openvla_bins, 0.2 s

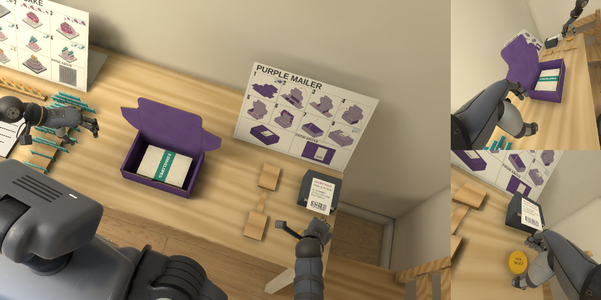R 262 275 1251, -8 43 90, 64 -67 38, 76, tips 15 1 125, 22 92 126, 4 93 125, -12 93 122, -27 92 108. L -438 -38 1195, 17 51 84, -92 40 -5, 60, tips 15 -9 124, 23 -84 125, 6 -84 125, -10 -40 66, -21 -39 60. Base. Camera 1265, 9 -44 -89

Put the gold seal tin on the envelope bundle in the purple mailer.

127 135 144 128 128 128 201 128 128 128 128 128 128 128 128 128 128 128 128 128 128 128 128 128 128 128 128 128 160 128 128 128 128 128 128 128 128 128 128 128 128 128 128 128 128 128 128
